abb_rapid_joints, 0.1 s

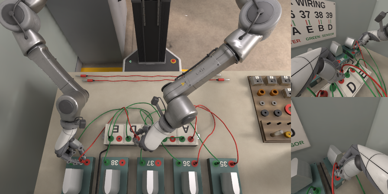R joints 59 47 -86 77 18 -47 146, 828 -272 106, 44 37 -82, 64 -77 0, 2, tips 16 37 135, 17 62 136, 7 49 68, -11 47 60. L joints 74 30 -96 74 79 -13 56, 742 -56 117, -21 -53 -82, -93 37 0, 2, tips 16 -37 135, 17 -62 137, 7 -48 68, -11 -47 60. Torso joints 829. Base. Camera 888 8 844, -40 -4 -92, -1 100 -4
T_ROB_R: MoveAbsJ [58.9,47.4,-86.1,77.2,17.8,-47.3,145.5], vmax, fine, tool0;
T_ROB_R: g_MoveTo 2.1;
T_ROB_R: Set_thumb [16.3,37.2,135.1];
T_ROB_R: Set_index [17.0,62.1,136.4];
T_ROB_R: Set_middle [6.8,49.0,67.8];
T_ROB_R: Set_ring [-11.3,46.9,60.0];
T_ROB_L: MoveAbsJ [74.5,29.8,-95.5,74.4,79.4,-13.3,56.5], vmax, fine, tool0;
T_ROB_L: g_MoveTo 2.1;
T_ROB_L: Set_thumb [16.2,-36.7,134.9];
T_ROB_L: Set_index [17.0,-61.6,136.6];
T_ROB_L: Set_middle [7.0,-48.3,67.7];
T_ROB_L: Set_ring [-11.0,-47.0,59.6];
Set_torso [829.1];
Set_base [0.0,0.0,0.0];

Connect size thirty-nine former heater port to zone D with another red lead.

T_ROB_R: g_MoveTo 0.0;
T_ROB_R: Set_thumb [17.3,49.5,131.7];
T_ROB_R: Set_index [19.0,49.1,132.3];
T_ROB_R: Set_middle [6.7,49.0,67.7];
T_ROB_R: Set_ring [-11.3,46.9,59.9];
T_ROB_L: MoveAbsJ [74.5,29.8,-95.5,74.4,79.4,-13.4,56.5], vmax, fine, tool0;
T_ROB_L: g_MoveTo 0.0;
T_ROB_L: Set_thumb [18.3,-48.5,131.7];
T_ROB_L: Set_index [19.0,-49.4,132.6];
T_ROB_L: Set_middle [7.0,-48.3,68.4];
